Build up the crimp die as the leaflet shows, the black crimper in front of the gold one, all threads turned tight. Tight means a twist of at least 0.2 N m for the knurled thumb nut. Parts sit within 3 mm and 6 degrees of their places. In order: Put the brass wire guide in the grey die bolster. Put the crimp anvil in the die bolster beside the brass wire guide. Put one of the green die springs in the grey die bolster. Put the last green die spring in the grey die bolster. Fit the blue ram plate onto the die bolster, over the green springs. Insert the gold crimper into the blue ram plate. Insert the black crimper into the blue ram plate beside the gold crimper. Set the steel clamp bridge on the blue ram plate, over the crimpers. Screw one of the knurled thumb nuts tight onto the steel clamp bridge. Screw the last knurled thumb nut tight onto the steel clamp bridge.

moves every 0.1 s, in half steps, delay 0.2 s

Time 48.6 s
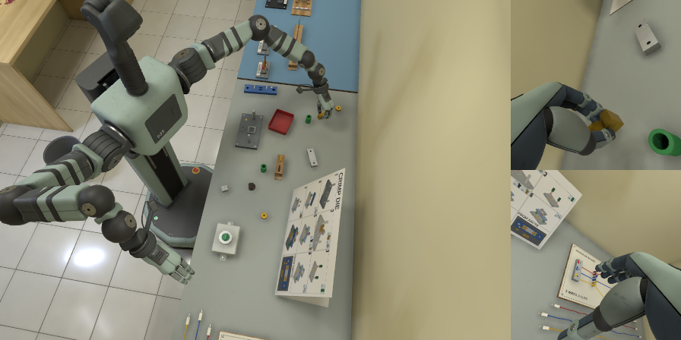C564 R438715282500600500583500445081t513490603i518589604m503590605r489590602e352675306 L564793457501600500441500581011t513473604i519450606m506449605r492464547e491710495

B482444500
B483450501
B486458501
B490471500
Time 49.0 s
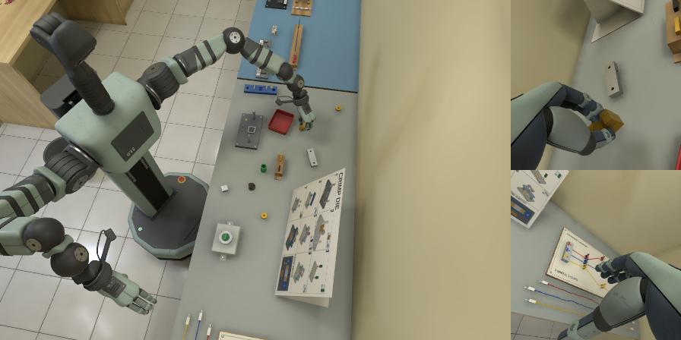C564 R418715266500600500583500445081t513490603i518589604m503590605r489590602e333675290 L544793442501600501441500581011t513473604i519450606m506449605r492464547e471710480

B495484500
hold
hold
hold
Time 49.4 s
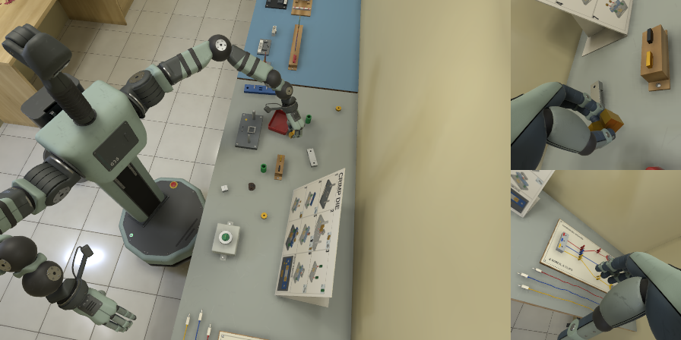C564 R411715260501600500583500445081t513490603i518589604m503590605r489590602e326674285 L536792436501600501441500580011t513473604i519450606m506449605r492464547e464710474

hold
hold
hold
hold
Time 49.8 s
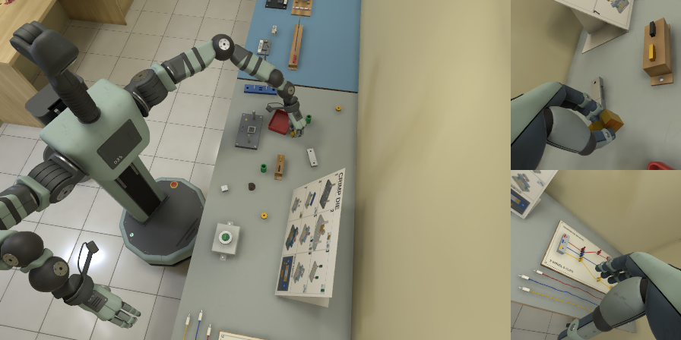C564 R412715262500600500583500445081t513490603i518589604m503590605r489590602e326675285 L538793437501600500441500580011t513473604i519450606m506449605r492464547e464710475

hold
hold
hold
L482496505500494500500
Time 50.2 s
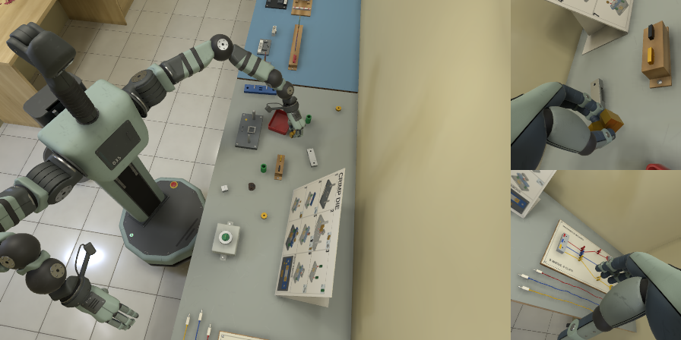C564 R412715261500600500583500445081t513490603i518589604m503590605r489590602e326675285 L537793437501600500441500580011t513473604i519450606m506449605r492464547e464710475

L466496508500488500500
L446498516500480500500
L431498521500472500500
L418500522500468500500
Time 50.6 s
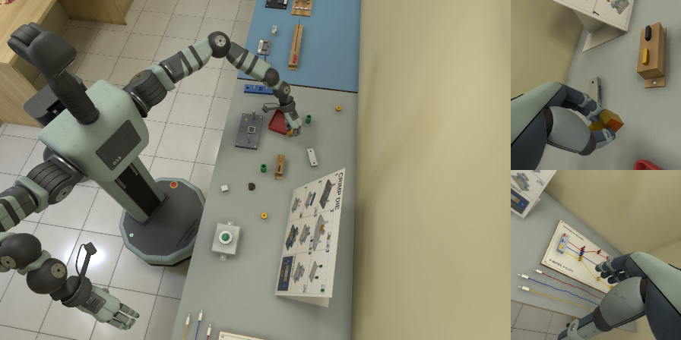C564 R412715261500600500583500445081t513490603i518589604m503590605r489590602e326675285 L531793439501600501434500575011t513473604i519450606m506449605r492464547e459711482

L411500522500466500500
L408502522500464500500e405590552
L408502525500464500500
L408502525500464500500
